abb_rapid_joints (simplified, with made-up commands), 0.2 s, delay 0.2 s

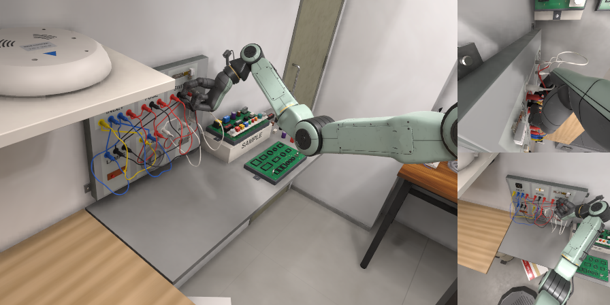R joints -17 52 61 49 -97 122, 724 419 288, -2 100 -6, -8 -7 -99, 0, tips 18 44 131, 24 66 135, 8 53 78, -14 51 69. Torso joints 732. Base. Camera -303 610 790, 78 -29 -55, -26 -96 13
MoveAbsJ [-17.2,51.9,61.4,48.6,-96.6,121.8], v10, fine, tool0;
g_MoveTo 0.0;
Set_thumb [18.3,44.0,131.2];
Set_index [24.1,65.9,135.2];
Set_middle [8.4,53.1,77.6];
Set_ring [-13.6,50.7,69.0];
Set_torso [731.9];
Set_base [0.0,0.0,0.0];

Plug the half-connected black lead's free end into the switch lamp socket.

MoveAbsJ [-12.4,47.7,69.9,50.3,-101.2,117.4], v300, fine, tool0;
g_MoveTo 49.8;
Set_thumb [19.2,9.8,148.4];
Set_index [19.2,102.7,149.6];
Set_middle [7.4,52.7,92.2];
Set_ring [-13.6,48.2,79.2];
Set_base [0.1,0.0,0.0];
